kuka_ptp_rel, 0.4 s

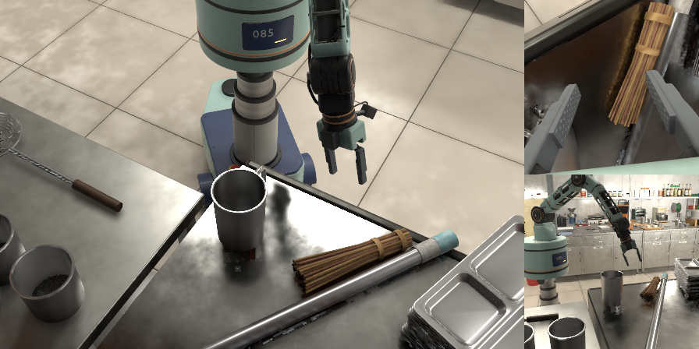R joints -4 52 -8 87 32 25 31, 725 16 952, 32 12 -94, 79 51 34, 66. Torso joints 241. Camera 1432 -356 1889, -62 16 -77, 26 97 0

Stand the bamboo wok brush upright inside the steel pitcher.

PTP_REL {A1 -7.04, A2 10.69, A3 -6.22, A4 -12.73, A5 6.01, A6 -2.50, A7 18.26}
